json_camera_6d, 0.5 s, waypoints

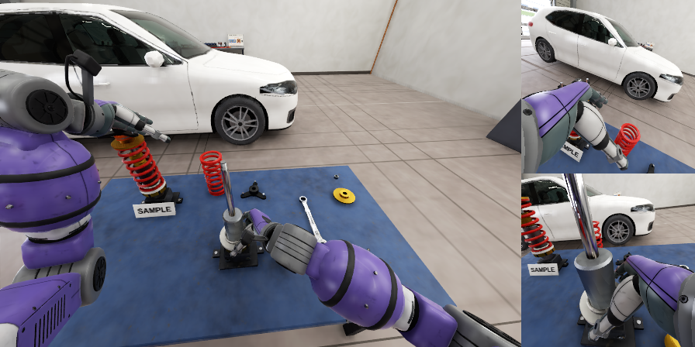R -64 172 499, -63 56 54, 8 -64 77, 69, tips 16 -10 123, 15 104 124, 6 44 76, -10 41 66. L -260 -106 428, 50 21 84, 70 46 -54, 96, tips 15 12 123, 21 -106 124, 4 -106 125, -13 -107 122. Base. Camera 1266, 0 -76 -65
{"right": {"position": [-0.064, 0.172, 0.499], "rotation": [-0.773, -0.528, -0.352, 0.084, -0.636, 0.767], "gripper": 0.069, "thumb": [0.016, -0.010, 0.123], "index": [0.015, 0.104, 0.124], "middle": [0.006, 0.044, 0.076], "ring": [-0.010, 0.041, 0.066]}, "left": {"position": [-0.260, -0.106, 0.428], "rotation": [0.501, -0.862, -0.081, 0.705, 0.460, -0.540], "gripper": 0.096, "thumb": [0.015, 0.012, 0.123], "index": [0.021, -0.106, 0.124], "middle": [0.004, -0.106, 0.125], "ring": [-0.013, -0.107, 0.122]}, "base": [0.000, 0.000, 0.000]}

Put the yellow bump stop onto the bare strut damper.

{"right": {"position": [0.006, 0.148, 0.470], "rotation": [-0.777, -0.522, -0.352, 0.081, -0.637, 0.766], "gripper": 0.052, "thumb": [0.015, 0.004, 0.124], "index": [0.015, 0.094, 0.125], "middle": [0.006, 0.043, 0.075], "ring": [-0.010, 0.041, 0.065]}, "left": {"position": [-0.260, -0.106, 0.429], "rotation": [0.501, -0.862, -0.082, 0.705, 0.460, -0.540], "gripper": 0.096, "thumb": [0.015, 0.012, 0.123], "index": [0.021, -0.106, 0.124], "middle": [0.004, -0.106, 0.125], "ring": [-0.013, -0.107, 0.122]}, "base": [0.000, 0.000, 0.000]}
